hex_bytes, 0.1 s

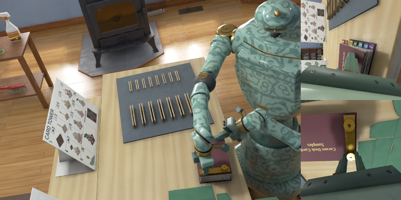R 35 1178 820, -2 100 0, 20 1 -98, 23. L 111 1184 985, -79 60 14, 59 80 -10, 0. Base. Camera 1257, -11 67 73, 99 16 0

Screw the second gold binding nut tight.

8047FF7FA80A7FD8CDFFF800800800800800800FF7800800800
